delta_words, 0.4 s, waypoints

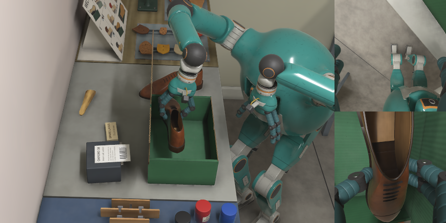R 70 1064 1178, -24 97 -10, -96 -25 -9, 38, tips 0 -31 145, 12 23 146, -12 26 146. L 340 1043 1117, 0 100 0, -68 0 73, 126, tips 0 75 145, 12 -74 147, -12 -74 147. Base. Camera 1231, 3 67 75, 100 -5 0

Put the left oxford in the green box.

R left 7 down 83 away 2 tipaway 0 close 15t500525491i500482494m500483494 L right 0 B500500500
